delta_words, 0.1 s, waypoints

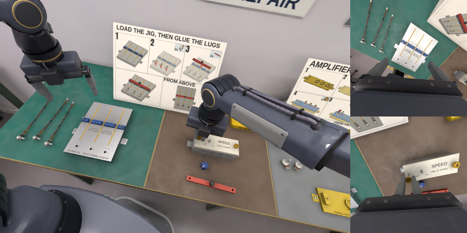R 127 486 252, 0 100 0, 95 0 -32, 16. L -267 372 316, 0 100 0, 97 0 26, 110. Base. Camera 575, 7 83 56, 100 -8 0

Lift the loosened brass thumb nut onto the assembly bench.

R left 10 up 10 near 40 cw 31 close 16 L left 1 down 1 away 1 cw 1 B500499500
